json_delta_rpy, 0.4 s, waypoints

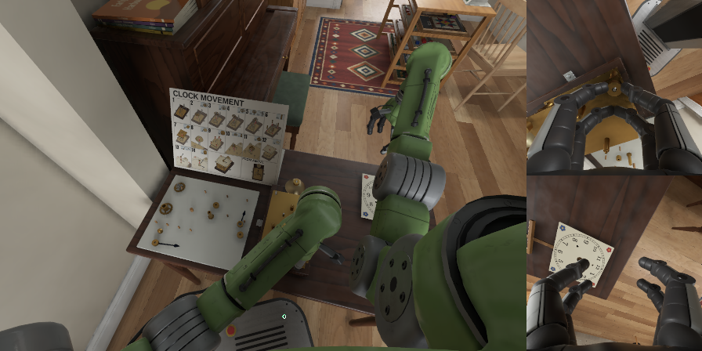R 520 -500 204, 0 0 -100, 100 0 0, 69, tips 18 -43 146, 18 43 147, -18 43 147, -18 -43 147. L 259 -154 113, 0 0 -100, -61 80 0, 14, tips 19 15 146, 18 -15 145, -18 -5 142, -18 5 142. Base. Camera 103 -18 746, 55 -12 -82, -21 -98 0

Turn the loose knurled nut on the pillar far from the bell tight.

{"right": {"position": {"x": 0.1, "y": -0.2, "z": -0.2}, "index": {"index_x": 0.0, "index_y": 0.3, "index_z": 0.0}, "middle": {"middle_x": 0.0, "middle_y": -0.1, "middle_z": 0.1}, "ring": {"ring_x": 0.0, "ring_y": -0.5, "ring_z": -0.2}}, "left": {"position": {"x": 3.7, "y": -15.1, "z": 0.3}, "rotation": {"roll": -0.3, "pitch": 0.0, "yaw": -52.0}, "grip": 0.00, "thumb": {"thumb_x": -0.7, "thumb_y": -17.3, "thumb_z": -7.2}, "index": {"index_x": 0.0, "index_y": 22.1, "index_z": -9.9}, "middle": {"middle_x": 0.0, "middle_y": 12.6, "middle_z": -6.0}, "ring": {"ring_x": 0.0, "ring_y": -12.7, "ring_z": -5.9}}}
